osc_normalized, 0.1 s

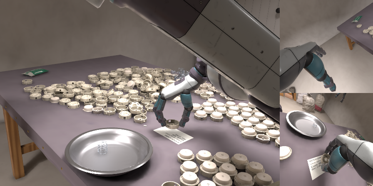R 279 -713 753, 0 0 -100, 73 69 1, 42, tips 22 27 153, 30 89 154, 6 90 154. L 775 -37 947, 0 0 -100, -100 0 0, 119, tips 21 14 152, 30 -130 154, 6 -130 154. Camera -332 -60 1176, 73 -60 -34, -63 -78 2

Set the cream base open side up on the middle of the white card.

[0.004, -0.006, -0.012, 0.000, 0.000, 0.000, 0.54, 0.000, 0.000, 0.000, 0.000, 0.000, 0.000, 0.000, 0.000, 0.000, 0.000, 0.000, 0.000, 0.000, 0.000, 0.000, -1.00, 0.000, 0.000, 0.000, 0.000, 0.000, 0.000, 0.000, 0.000, 0.000]
